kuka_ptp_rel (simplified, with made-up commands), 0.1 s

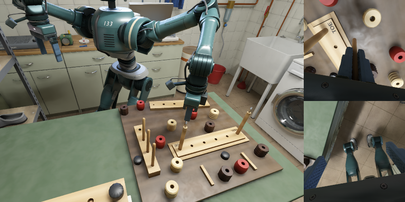R joints 115 10 -89 85 -66 97 -103, 416 21 268, 0 0 -100, 0 -100 0, 110. L joints 28 122 -51 98 -63 68 -91, 257 603 133, 1 0 -100, -96 -29 -1, 9. Torso joints 378. Base. Camera 706 734 544, -66 -44 -61, -58 81 4

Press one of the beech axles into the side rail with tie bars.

R: PTP_REL {A1 0.02, A2 0.05, A3 0.02, A4 0.09, A5 0.01, A6 -0.01, A7 0.04}
L: PTP_REL {A1 0.74, A2 0.30, A3 -2.77, A4 -3.39, A5 1.40, A6 -0.23, A7 0.09}
L: GRIP(6.3)
